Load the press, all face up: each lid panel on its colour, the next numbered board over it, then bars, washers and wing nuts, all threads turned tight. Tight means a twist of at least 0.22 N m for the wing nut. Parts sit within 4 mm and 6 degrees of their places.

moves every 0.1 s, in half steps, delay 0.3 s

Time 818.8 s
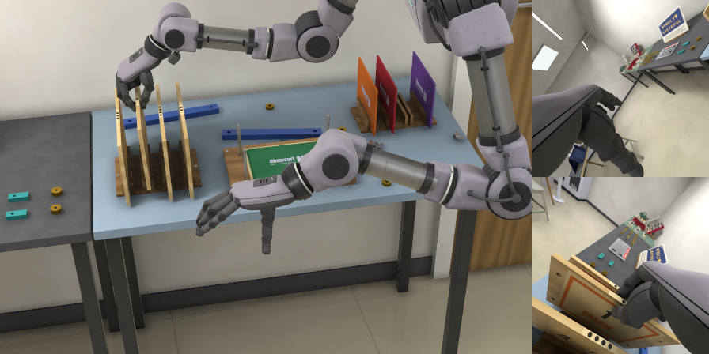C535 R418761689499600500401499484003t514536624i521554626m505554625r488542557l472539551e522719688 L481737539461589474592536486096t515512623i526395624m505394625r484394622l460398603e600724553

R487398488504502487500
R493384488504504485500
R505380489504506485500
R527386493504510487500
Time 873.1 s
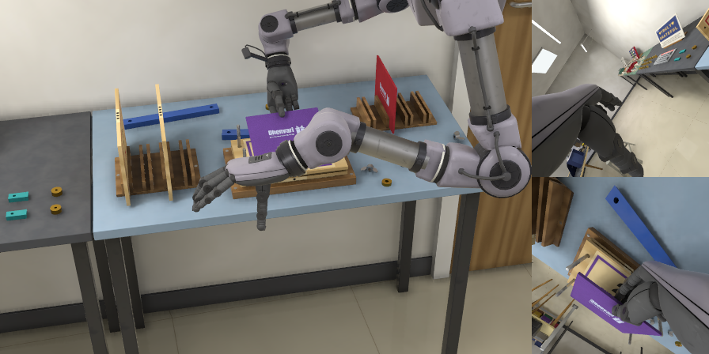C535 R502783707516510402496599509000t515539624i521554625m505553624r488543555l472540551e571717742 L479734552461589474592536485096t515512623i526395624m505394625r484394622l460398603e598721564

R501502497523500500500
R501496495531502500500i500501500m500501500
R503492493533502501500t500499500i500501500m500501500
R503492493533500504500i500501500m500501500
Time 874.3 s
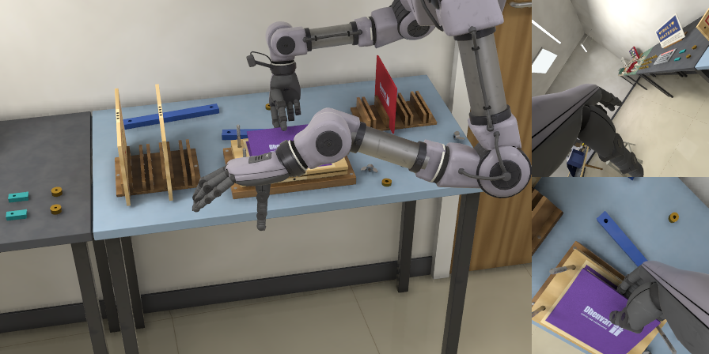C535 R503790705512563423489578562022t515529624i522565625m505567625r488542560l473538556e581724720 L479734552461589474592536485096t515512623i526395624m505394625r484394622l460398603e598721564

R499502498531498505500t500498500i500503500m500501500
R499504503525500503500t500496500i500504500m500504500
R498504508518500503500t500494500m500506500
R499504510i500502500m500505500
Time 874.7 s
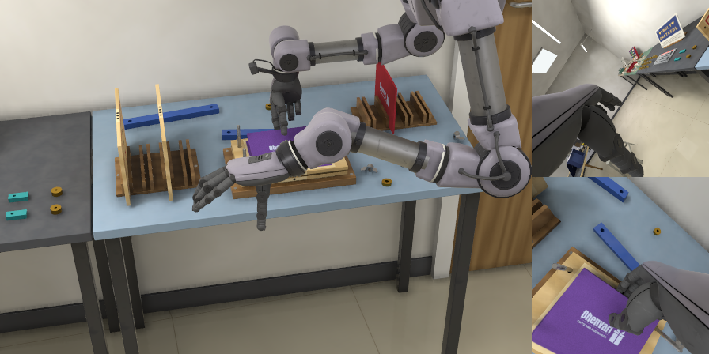C535 R503791704509581442487559579030t515525624i523570626m505569625r489540565l473538559e583726703 L479734552461589474592536485096t515512623i526395624m505394625r484394622l460398603e598721564

R500502504503500501500m500503500
R501502497m500501500
R501502490m500499500
R503500489
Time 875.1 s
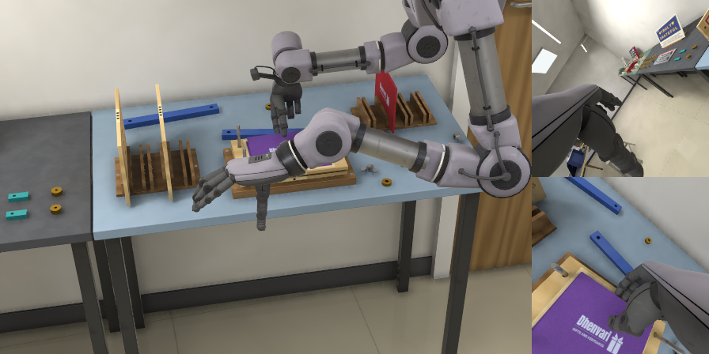C535 R503792706508588453485548587038t515521624i523574626m505574625r489540566l473538559e584726697 L479734552461589474592536485096t515512623i526395624m505394625r484394622l460398603e598721564

R502500492
R500498496
R498494508
R497490518
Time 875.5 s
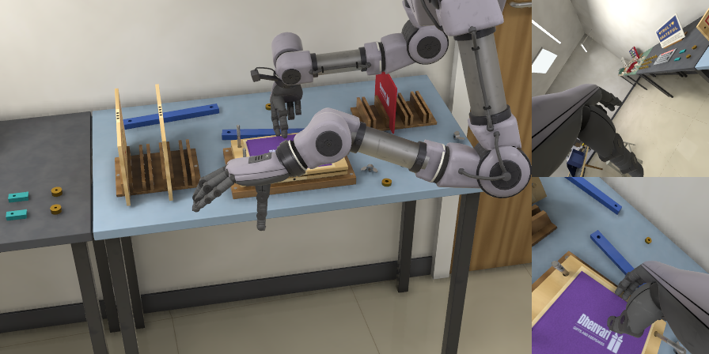C535 R503792705507588453485547587038t515520624i523573626m505574625r489540566l473538559e584726695 L479734552461589474592536485096t515512623i526395624m505394625r484394622l460398603e598721564

R498490520
R498490515
hold
R499498503
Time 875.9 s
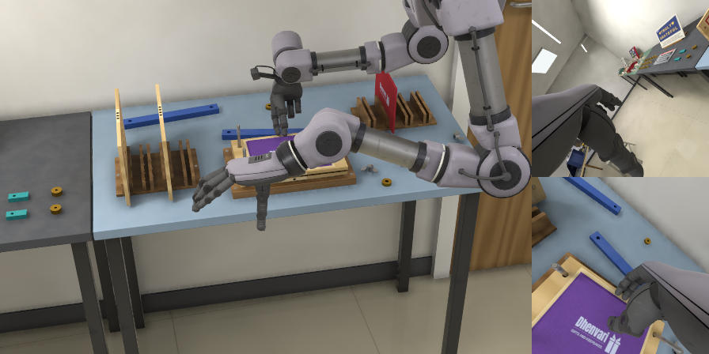C535 R503792706507588453485547587038t515520624i523573626m505573625r489540566l473538559e584726697 L479734552461589474592536485096t515512623i526395624m505394625r484394622l460398603e598721564

hold
hold
R495492503500498500500
R484482505500494500500t500502500i500498500m500498500
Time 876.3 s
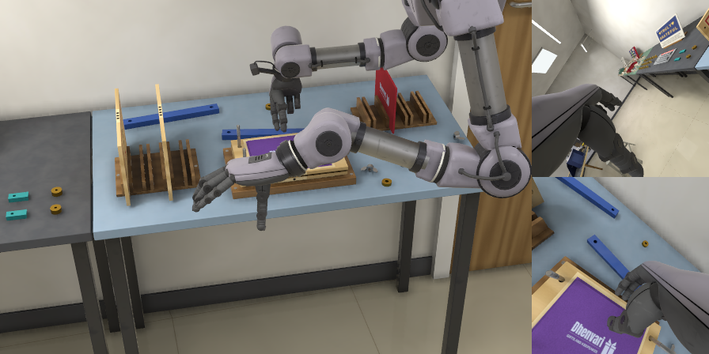C535 R502790708507588453485547587038t515520624i523573626m505573625r489540566l473538559e584726699 L479734552461589474592536485096t515512623i526395624m505394625r484394622l460398603e598721564

R457470502499486503500t500505500i499494500m500495500
R429460498501476506500m500495500
R406456491504468507500t500505500i499494500m500495500
R396454483504464507500t500504500m500496500
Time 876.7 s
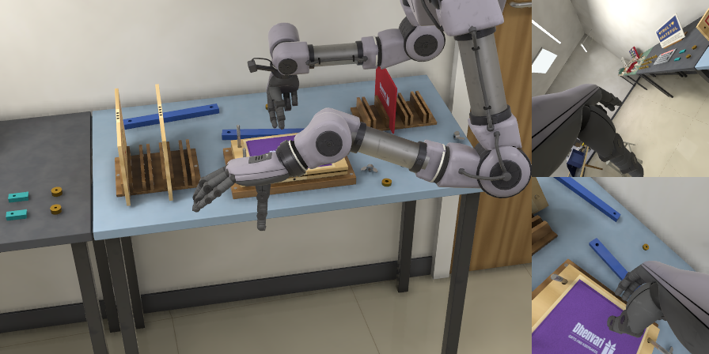C535 R500787709509588454482547586036t515521624i523572626m505572625r489540566l473538559e583726700 L479734552461589474592536485096t515512623i526395624m505394625r484394622l460398603e598721564

R393450480504460507500t500501500m500499500
R393446480505458509500t501508498i500495499m500496499r500500499l500500499
R394444479506456510500t500502500i500499500m500499500r500500501l500499500
R398444477504456511500t500505499i500497499m500497499r500500499l500500499
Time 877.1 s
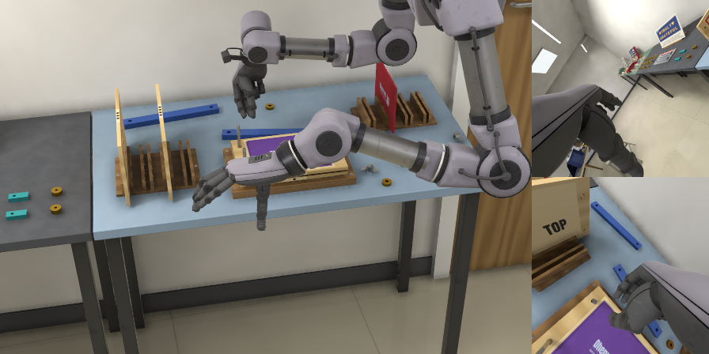C535 R479778707515590459459544580024t515527624i522566626m505566625r489540566l473538559e567728698 L479734552461589474592536485096t515512623i526395624m505394625r484394622l460398603e598721564

R400442476505454513500t500498501i500502500m500500501r500500501l500500501
R399442474506452515500
R399452472509448518500
R395462469510446520500
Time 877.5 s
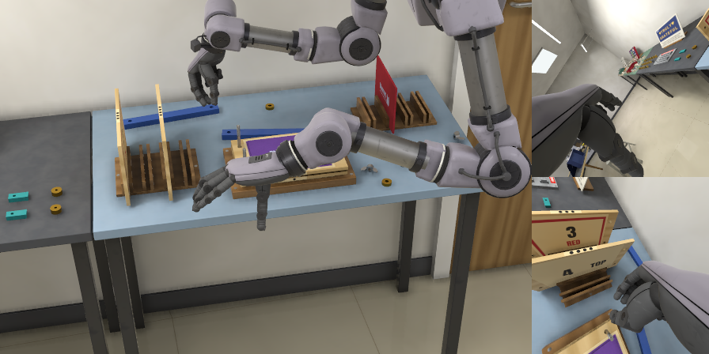C535 R459767703521592467435538565018t515531624i522563625m505564625r489540566l473537559e546725695 L479734552461589474592536485096t515512623i526395624m505394625r484394622l460398603e598721564

R393478466511444522500
R392490464512444523500
R397502464513446525500
R400508464511446526500
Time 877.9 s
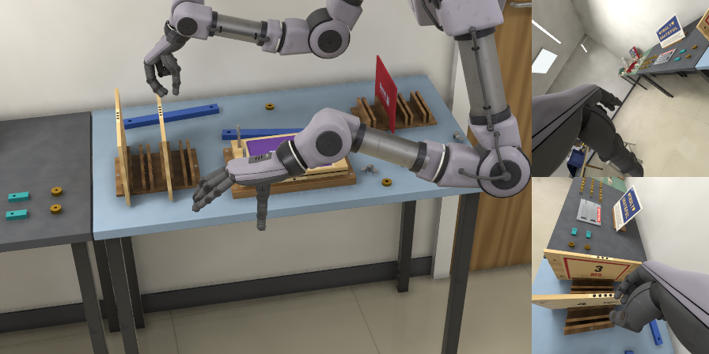C535 R436756697519596481410525536020t515529624i522565625m505564626r489540566l473538560e528719691 L479734552461589474592536485096t515512623i526395624m505394625r484394622l460398603e598721564

R423508472509458523500
R451506485508474516500
R476508491503486510500
R493504497
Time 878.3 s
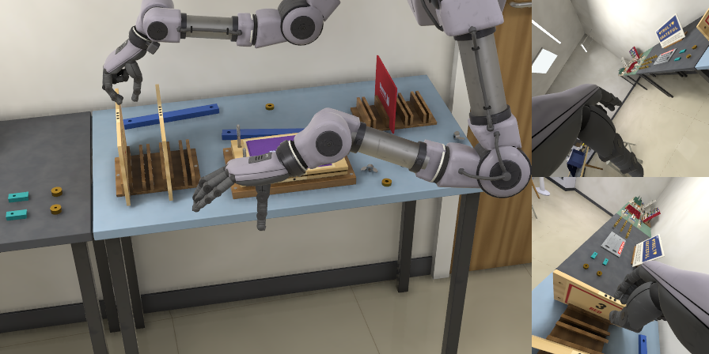C535 R410756689505600497400505493020t515529624i522565625m505564626r489540566l473538560e513709690 L479734552461588474592536485096t515512623i526395624m505394625r484394622l460398603e598721564

hold
hold
hold
hold
